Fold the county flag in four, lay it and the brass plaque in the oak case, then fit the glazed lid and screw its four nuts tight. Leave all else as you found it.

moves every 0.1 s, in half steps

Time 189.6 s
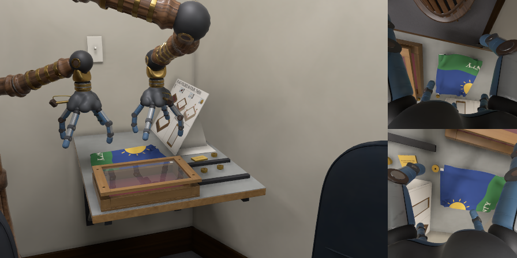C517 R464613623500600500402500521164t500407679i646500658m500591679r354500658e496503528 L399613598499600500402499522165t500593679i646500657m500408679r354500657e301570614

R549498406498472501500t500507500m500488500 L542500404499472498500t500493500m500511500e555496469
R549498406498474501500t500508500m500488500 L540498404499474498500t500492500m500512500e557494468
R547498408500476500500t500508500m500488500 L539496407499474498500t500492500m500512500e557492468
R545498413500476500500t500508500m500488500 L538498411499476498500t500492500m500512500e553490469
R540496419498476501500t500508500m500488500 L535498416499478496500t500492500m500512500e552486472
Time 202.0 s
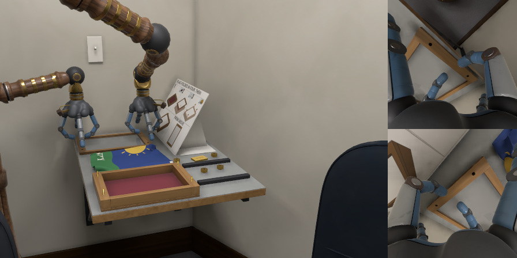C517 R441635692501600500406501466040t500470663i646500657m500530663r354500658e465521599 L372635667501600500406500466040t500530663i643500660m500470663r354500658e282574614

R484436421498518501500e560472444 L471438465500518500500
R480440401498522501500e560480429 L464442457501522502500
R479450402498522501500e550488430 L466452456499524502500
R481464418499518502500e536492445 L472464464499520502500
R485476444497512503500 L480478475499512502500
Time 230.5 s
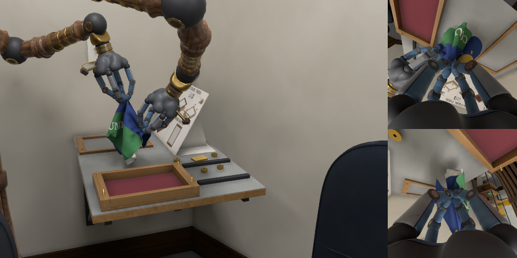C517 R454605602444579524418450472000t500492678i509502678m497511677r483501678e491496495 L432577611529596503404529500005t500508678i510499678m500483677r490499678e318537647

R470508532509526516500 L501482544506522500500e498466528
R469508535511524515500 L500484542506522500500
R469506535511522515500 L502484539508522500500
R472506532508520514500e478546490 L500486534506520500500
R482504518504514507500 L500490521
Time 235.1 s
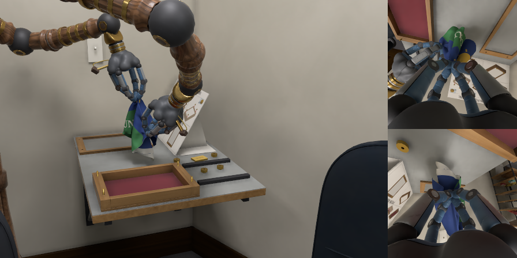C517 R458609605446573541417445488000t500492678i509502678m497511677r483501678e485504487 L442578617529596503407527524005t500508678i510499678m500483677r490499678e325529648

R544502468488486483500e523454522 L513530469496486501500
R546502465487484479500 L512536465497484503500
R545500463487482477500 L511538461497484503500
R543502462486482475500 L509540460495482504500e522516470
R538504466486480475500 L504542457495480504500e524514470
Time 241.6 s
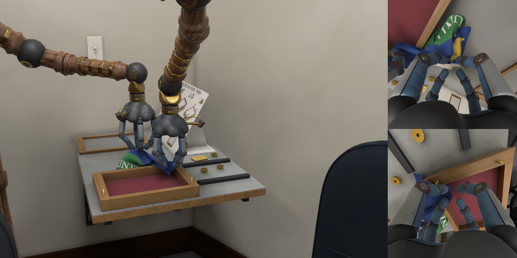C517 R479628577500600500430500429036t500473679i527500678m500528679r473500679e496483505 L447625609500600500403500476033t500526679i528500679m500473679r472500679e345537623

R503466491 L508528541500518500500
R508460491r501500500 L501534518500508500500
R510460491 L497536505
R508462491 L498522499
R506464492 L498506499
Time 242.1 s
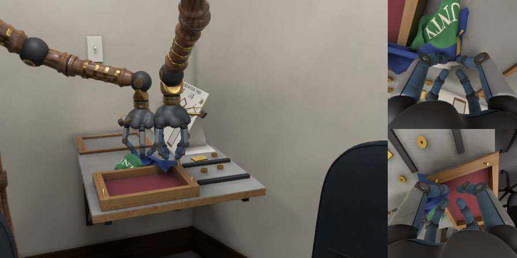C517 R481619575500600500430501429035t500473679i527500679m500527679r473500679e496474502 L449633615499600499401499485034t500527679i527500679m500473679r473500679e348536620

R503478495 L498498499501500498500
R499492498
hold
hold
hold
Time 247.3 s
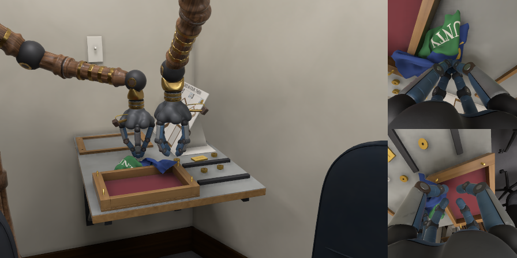C517 R482616574500600500430500429035t500473679i527500679m500527679r473500679e496471502 L446631609501600500401501485000t500509682i510501683m501491683r491499683e343540623

R497496503 L454460437
R492496528 L451468429t500496497i495499497m499505497r506501497
R488498556 L456478430i496499496m499503496r503501496e486516496
R485500580 L463494434e495514489
R481500589 L471506438t500492496i492499494m499508494r508500493e499514484
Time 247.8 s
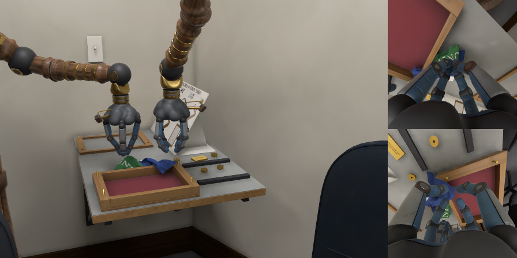C517 R480616583500600500430500429035t500473679i527500679m500527679r473500679e498474511 L435623592501600500401501485002t500511682i511501682m501489683r489500683e335546624

R476500580500498500500 L473512437t500491495i488499493m499511493r512500492
R474500560500494500500 L473512439t500494497i492499496m499508496r509501495
R473500542500482500500 L476510442t500495497i493499496m499507496r508501496
R473502529501470498500e501520531 L479510450
R472504525501466498500e498538513 L487506471i493499496
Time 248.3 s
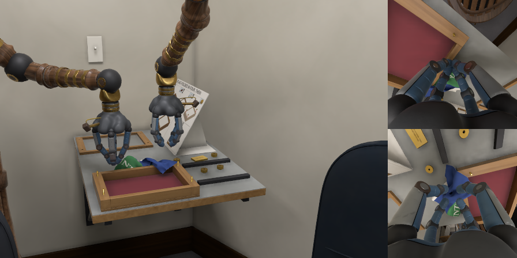C517 R474617601500600500440500420035t500473679i527500679m500527679r473500679e500479526 L428626575500600500401500485002t500510681i512500681m501489681r488499682e333551619

R470504524500466500500e498530521 Lt500495497i492499496m499508496r509500495
R468504524500464500500
R465506523500464500500 Li492498496m498508496
R465504523500464500500 Lt500494497m498509495
R465502521500464500500 L496498499m499509495
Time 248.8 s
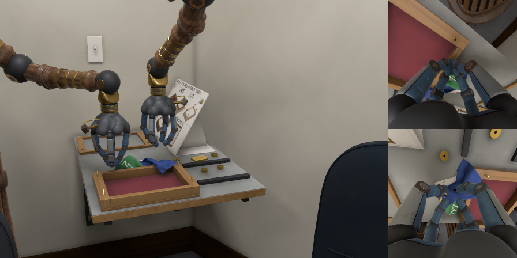C517 R466618608500600499470500405035t500473679i527500679m500527679r473500679e500482535 L427627574500600500401500485002t500510680i512500681m500489681r488499682e333551619

R465504521502466499500 Lr509501495
R465506521502466499500 Lt500495496
R464506519500464500500
R466506519500466500500 Li492498495
R467510516500470500500 Lm499508495r509501495
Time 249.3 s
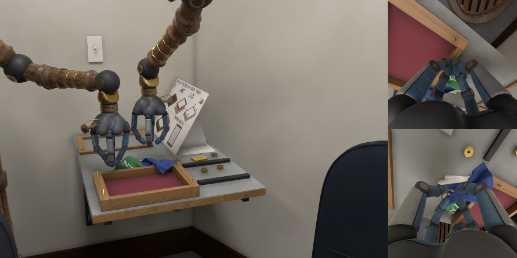C517 R457620614501600500500500400035t500473679i527500679m500527679r473500679e499483548 L427627574500600500401500485002t500510680i512500681m500489681r489499681e333552619

R470516511500476500500
R474526504500486500500
R476532497 Lr508501495
R479534494 Lt500495497i493499496m498508496
R481532493
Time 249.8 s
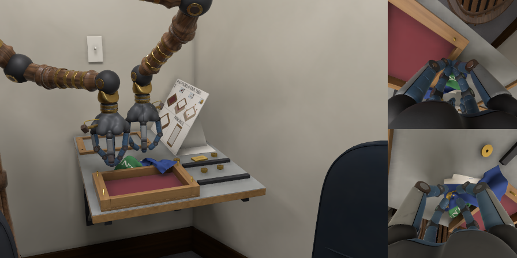C517 R451627616500600500515500401035t500473679i527500679m500527679r473500679e498489554 L427627574500600500401500485002t500510679i512500680m500489680r489499681e333552619

R488518495
R493504498
R498498499 L498498499i493498496m499507495r508502495
Lm499507496
R498500501 Lt500496498r508502496
R496508516504500501500 Lt500496497i494498497
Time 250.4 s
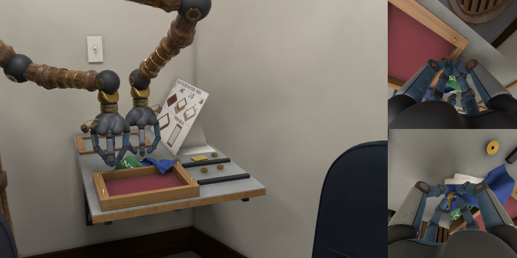C517 R449631615500600500515500401035t500473679i527500679m500527679r473500679e497492554 L427627574500600500401500485002t500510679i512500680m500489680r488500680e333552619

R493518533507500502500
R493524538507500502500 Lr508501496
R492524536506500500500
R495522525506500500500 Lm498506496r507501496
R495522512
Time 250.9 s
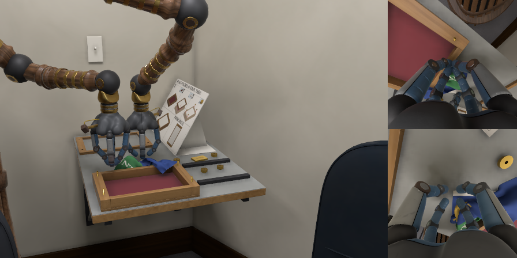C517 R448637624499600505515505401035t500473679i527500679m500527679r473500679e495498558 L427627574500600500401500485002t500511679i512500680m500489680r488500681e333552619

R497522503
R498520499 Lt500496498
R497512497
Li495498497
hold
Lm499506497r507502496
hold
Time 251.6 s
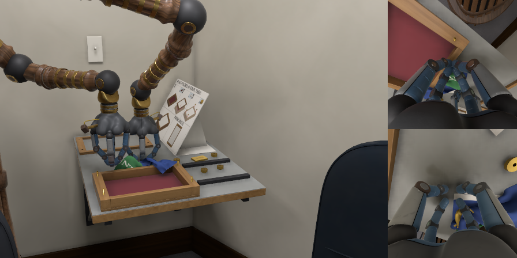C517 R448642625499600506515506401034t500473679i527500679m500527678r473500679e494502558 L427627574500600500401500485002t500511679i512500680m500489679r488500680e333552619

Rm500500501
R495500504
R491500511
R487500519 Lt500497497r506501496
R486500521 Li495499497
R483500520
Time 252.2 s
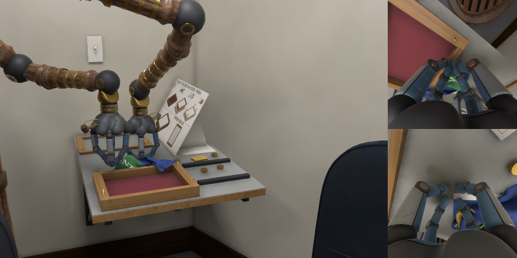C517 R446642628499600506515506401033t500473679i527500679m500526679r473500679e493502562 L427627574500600500401500485002t500511678i512500680m500489679r488500680e333552619

R483500520
R483500520m499502501 Lr506501497
R483500520 Lt500504499i501498498m500500498r500501498
R485500519 Li500498498m500501497r501501497
R485500519 Lt500503499r502501497
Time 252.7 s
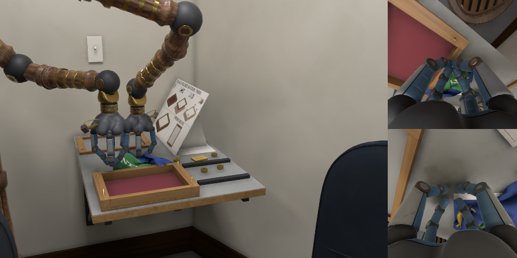C517 R442642634499600506515506401033t500473679i527500679m500526679r473500679e491504567 L427627574500600500401500485006t500514677i513500678m500489678r487501679e333552619

R486500515 Lt500498498i494499496m500506495r507500495
R492500507m500502501 Lt500489493i483499488m500518488r518500488
Lt500482488i474499480m500528479r528500479
Lt500488493i482498488m500519487r520500487
Lt500496497i492498495m500510494r510500494
Lt500502501i501499501m500501500r501500500
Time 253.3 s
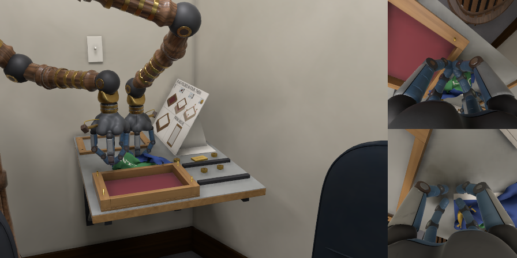C517 R441642636499600506515506401034t500473679i527500679m500526679r473500679e490504569 L427627574500600500401500485001t500512675i510500675m499491676r490502676e333552619

Lt500504502i504499502m501498501r499501501
Lt500503501i503499501
Lt500501500
R498492499 Lt500497498i495499497m500505496r506500496
R497474497m501503500 Lt500489493i484499489m500517488r517500488
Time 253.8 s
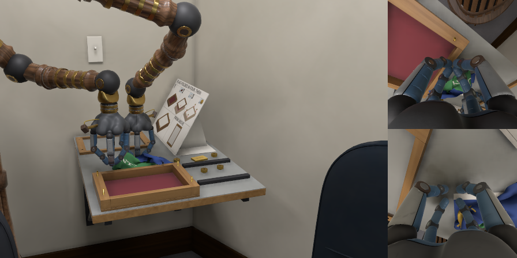C517 R441641636499600506515506401034t500473679i527500679m500527679r473500679e490504569 L427627574500600500401500485007t500515676i513500677m500489677r488502677e333552619

R500462487498500499500m500501500 Lt500482488i474499481m501527480r527500480
R504464474495500497500m500499499 Lt500488493i483499488m501518488r518501487
R507472462493500498500 Lt500496498i493499496m501509495r509500495
R508478458491500499500 Lt500502501i502499501m500499500r500500501
R507484469m500499500 Lt500504502i504499503m500497502r498500502
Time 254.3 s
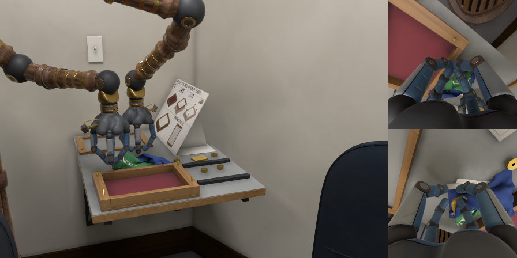C517 R443634630500600502515502401035t500473679i527500679m500527679r473500679e493496566 L427627574500600500401500485003t500513675i510501675m499491675r490502676e333552619

R504492484 Lt500503501r498499501
hold
R498498499 Lt500492496i489500493m500511493r511499492
Lt500483491i476500484m500523484r523499484
Lt500480489i473500481m500527481r527499481
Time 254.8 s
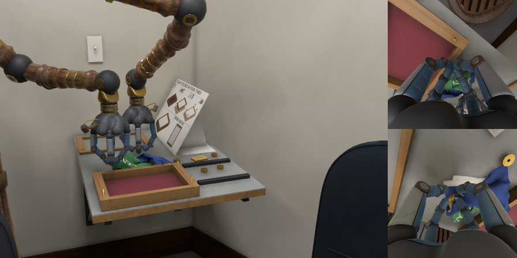C517 R444632627500600500515500401034t500473679i527500679m500527679r473500679e494495565 L427627574500600500401500485003t500513675i510501675m499490675r490502675e333552619

Lt500489494i483499490m500517489r517500489
Lt500496498i493500496m501508495r508500495
Lt500502501i501500501m501499501r499501501
Lt500503501i503501501m501498501r498501501
Li502501501
Lm501500500r500501500
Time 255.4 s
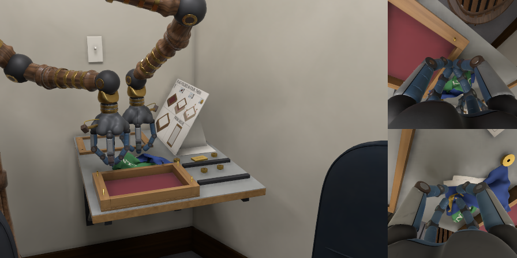C517 R444632627501600500515500401034t500473679i527500679m500527679r473500679e494495565 L427627574500600500401500485008t500515676i513501676m500488676r488502677e333552619

Lt500494497i492500495m501509495r509501495
Lt500486492i479500487m501521487r520501487
Lt500482488i473499481m501527481r526501480
Lt500488493i482499489m501518488r518501488
Lt500495497i491499495m501509495r508500495
Lt500501500i500500501m500500501r499500500
Lt500503501i503500502m500497502r497500502
